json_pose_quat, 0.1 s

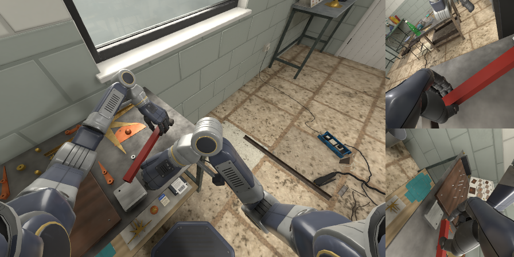R 287 113 149, 35 36 -87, -71 70 0, 23, tips 15 21 124, 15 74 126, 6 43 74, -10 41 66, -21 39 59. L 512 154 69, -4 2 -100, 41 91 0, 19, tips 16 -30 124, 20 -64 126, 4 -64 125, -12 -63 121, -28 -63 109. Base. Head 0 53. Camera 109 2 622, 60 0 -80, 0 -100 0
{"right": {"position": [0.287, 0.113, 0.149], "rotation": [0.238, -0.373, 0.891, 0.100], "gripper": 0.023, "thumb": [0.015, 0.021, 0.124], "index": [0.015, 0.074, 0.126], "middle": [0.006, 0.043, 0.074], "ring": [-0.010, 0.041, 0.066], "little": [-0.021, 0.039, 0.059]}, "left": {"position": [0.512, 0.154, 0.069], "rotation": [0.022, -0.210, -0.977, -0.004], "gripper": 0.019, "thumb": [0.016, -0.030, 0.124], "index": [0.020, -0.064, 0.126], "middle": [0.004, -0.064, 0.125], "ring": [-0.012, -0.063, 0.121], "little": [-0.028, -0.063, 0.109]}, "base": [0.000, 0.000, 0.000], "head": [0.001, 0.920]}

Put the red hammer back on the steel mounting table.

{"right": {"index": [0.015, 0.073, 0.125], "middle": [0.006, 0.043, 0.075], "ring": [-0.010, 0.041, 0.065]}, "left": {"position": [0.523, 0.094, 0.069], "rotation": [0.011, -0.307, -0.952, 0.001], "gripper": 0.004, "thumb": [0.015, -0.062, 0.110], "index": [0.020, -0.046, 0.119], "middle": [0.004, -0.055, 0.122], "ring": [-0.012, -0.059, 0.120], "little": [-0.027, -0.062, 0.109]}}
